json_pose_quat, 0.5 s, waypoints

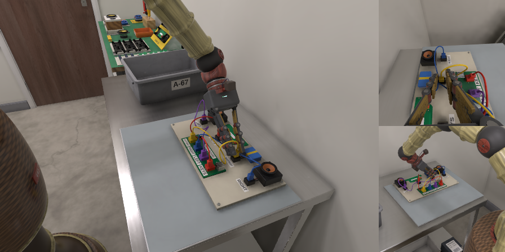R 747 -131 64, 1 -70 -71, -100 0 -1, 22. Camera 442 -543 507, 29 75 -59, 93 -36 0
{"arm": {"position": [0.747, -0.131, 0.064], "rotation": [0.266, 0.654, -0.655, 0.270], "gripper": 0.022}}

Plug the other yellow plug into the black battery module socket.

{"arm": {"position": [0.740, -0.064, 0.155], "rotation": [0.266, 0.654, -0.656, 0.269]}}
